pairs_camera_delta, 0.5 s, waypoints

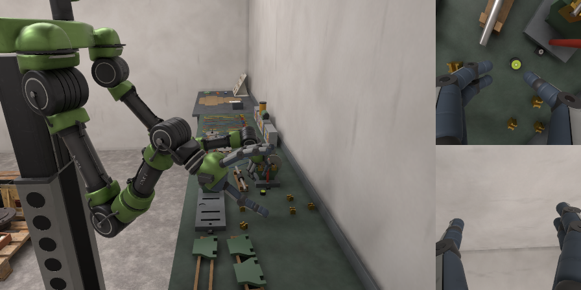R 96 76 621, 91 14 -39, 0 -94 -35, 126, tips 0 -75 146, 12 74 147, -12 74 147. L 195 145 1417, 1 87 49, 88 -24 41, 43, tips 0 30 145, 12 -30 146, -12 -30 146. Base. Camera 1600, -2 -94 -35

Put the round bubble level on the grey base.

R: position x=+0 y=+0 z=+0 rotation rx=-0.1 ry=+0.0 rz=-0.1 index index_x=+0 index_y=+0 index_z=+0 middle middle_x=+0 middle_y=+0 middle_z=+0 | L: position x=+27 y=+23 z=+15 rotation rx=-8.9 ry=-1.3 rz=-1.5 grip=-4 thumb thumb_x=+0 thumb_y=-1 thumb_z=+0 index index_x=+0 index_y=+3 index_z=+0 middle middle_x=+0 middle_y=+2 middle_z=+0 | base forward=+0 left=+0 turn_left=+0.0
